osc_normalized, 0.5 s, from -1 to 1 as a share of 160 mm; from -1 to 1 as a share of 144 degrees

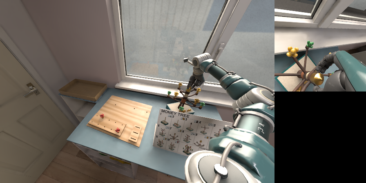R 407 -672 1193, 0 32 -95, 0 -95 -32, 35, tips 11 22 124, 24 70 125, 8 74 125, -10 43 56, -22 41 51. Base. Head -30 40. Camera 126 -50 1619, 66 -38 -64, -50 -87 0

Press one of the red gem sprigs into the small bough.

[0.004, 0.002, 0.238, 0.000, 0.000, 0.000, 0.04, 0.006, 0.011, 0.003, -0.006, 0.004, 0.000, -0.003, -0.010, 0.000, 0.001, 0.002, 0.024, 0.003, -0.002, 0.022, 0.000, 0.000, 0.000, 0.000, 0.000]
